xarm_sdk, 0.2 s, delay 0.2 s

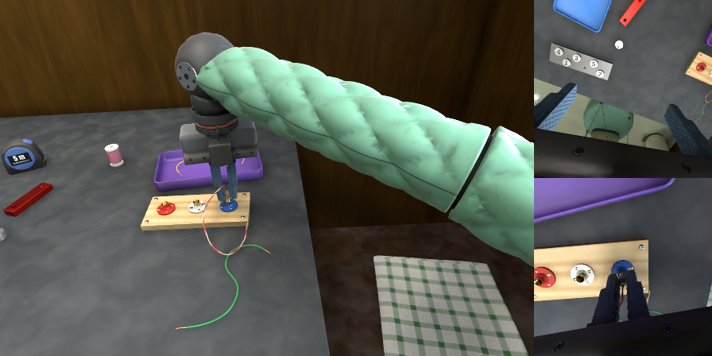R 792 -346 46, 0 0 -100, -2 -100 0, 10. L 778 23 308, 0 0 -100, 0 -100 0, 110. Camera 310 -350 394, 82 -11 -56, -17 -98 -5
right.set_servo_cartesian([791.8, -346.4, 45.8, -179.9, 0.1, -1.3])
right.set_gripper_position(78)
left.set_servo_cartesian([778.5, 22.7, 308.3, -179.9, 0.1, 0.0])
left.set_gripper_position(850)

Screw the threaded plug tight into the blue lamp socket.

right.set_servo_cartesian([792.7, -347.2, 46.0, -179.8, -0.2, -50.8])
right.set_gripper_position(66)
left.set_servo_cartesian([778.4, 22.9, 308.3, -179.9, 0.1, 0.1])
